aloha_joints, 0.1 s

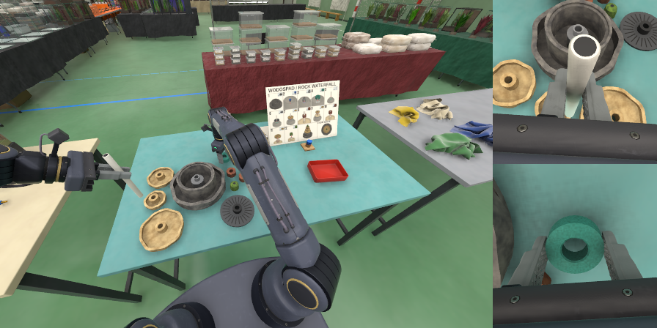R joints -25 61 -38 53 13 74 134, 627 -139 33, 0 0 -100, 72 -69 0, 55. L joints 10 12 -1 89 32 74 84, 477 195 225, 19 -74 -64, -97 -25 0, 15. Torso joints 393. Base. Head -21 47. Camera 47 -28 606, 63 -25 -73, -37 -93 0
[0.169, 0.216, -0.025, 1.560, 0.558, 1.297, 1.458, 0.13, -0.443, 1.056, -0.664, 0.933, 0.227, 1.296, 2.333, 0.50, 0.393, 0.000, 0.000, 0.000, -0.375, 0.820]

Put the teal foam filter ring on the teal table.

[0.169, 0.217, -0.025, 1.559, 0.558, 1.298, 1.458, 0.01, -0.445, 1.060, -0.665, 0.943, 0.228, 1.281, 2.337, 0.42, 0.393, 0.000, 0.000, 0.000, -0.374, 0.820]
